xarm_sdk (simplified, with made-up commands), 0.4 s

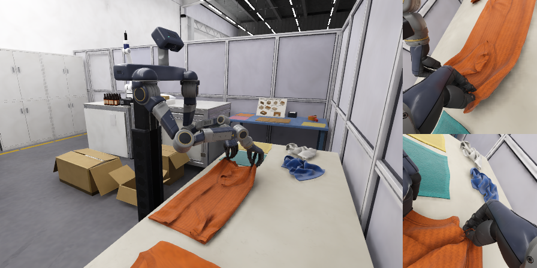R 554 110 876, 1 3 -100, 57 82 3, 0, tips 8 38 123, 21 45 124, 1 51 127, -12 48 122, -28 49 109. L 392 136 877, 1 0 -100, -71 71 -1, 0, tips 13 -42 124, 22 -54 127, 3 -45 122, -12 -47 122, -28 -49 109. Base. Camera 806 -1037 1346, -44 86 -25, 89 46 1
right.set_servo_cartesian([553.9, 110.1, 875.5, 178.0, -0.6, 145.0])
right.set_gripper_position(0)
right.move_thumb(8.3, 38.2, 123.2)
right.move_index(21.1, 45.1, 123.9)
right.move_middle(1.0, 51.5, 126.6)
right.move_ring(-12.4, 47.6, 121.9)
right.move_little(-27.5, 49.0, 108.9)
left.set_servo_cartesian([392.4, 135.8, 877.3, -179.4, 0.6, -135.1])
left.set_gripper_position(0)
left.move_thumb(13.3, -41.9, 124.3)
left.move_index(22.4, -53.8, 126.7)
left.move_middle(3.5, -44.8, 122.4)
left.move_ring(-12.2, -46.8, 121.8)
left.move_little(-27.8, -49.1, 108.8)
base.move(0.0, 0.0, 0.0)

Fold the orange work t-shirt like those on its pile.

right.set_servo_cartesian([551.0, 67.7, 927.4, 175.6, -2.1, 145.1])
right.move_thumb(19.4, 73.7, 105.0)
right.move_index(18.7, 27.4, 114.3)
right.move_middle(4.6, 37.9, 118.9)
right.move_ring(-12.3, 47.8, 121.7)
right.move_little(-27.1, 49.4, 108.7)
left.set_servo_cartesian([389.3, 90.1, 935.7, -181.6, 2.8, -135.2])
left.move_thumb(20.7, -78.2, 103.6)
left.move_index(18.3, -28.0, 114.7)
left.move_middle(4.7, -40.2, 120.2)
base.move(0.1, -0.2, 0.0)
